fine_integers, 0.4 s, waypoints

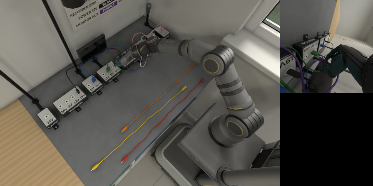R 677 131 905, 81 21 -55, -23 97 4, 1, tips 15 29 90, 15 47 92, 5 38 52. Base. Camera 213 452 1655, 29 -34 -90, -69 -72 5
67739,13107,90541,-2296,21444,1768,116,1456,2864,9036,1546,4682,9206,535,3799,5205,0,0,0

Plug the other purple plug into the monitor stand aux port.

68745,13151,88979,-2277,21419,1690,45,1772,5137,7517,2045,2574,7491,534,3803,5198,-1,-1,0
